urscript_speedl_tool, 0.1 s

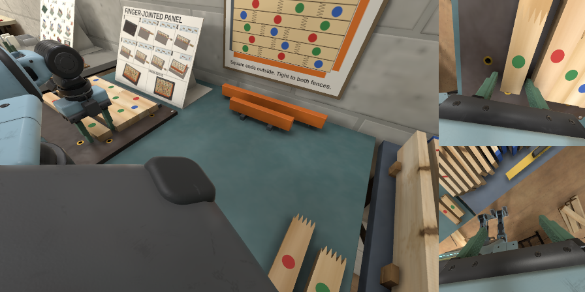R 308 85 -247, 0 100 0, 54 0 -84, 110. L -353 361 437, -1 100 1, 57 0 82, 58. Base. Head 57 44. Camera 1243, 0 69 72, 100 0 0

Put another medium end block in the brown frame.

speedl(in_tool([0.000, 0.000, 0.000, 0.00, 0.00, 0.00]), a=5) # right
rq_move(0) # right
speedl(in_tool([0.003, -0.013, -0.070, 0.00, 0.00, 0.00]), a=5) # left
rq_move(120) # left
set_base([0.000, 0.000, 0.00])
set_head([0.00, 0.00])
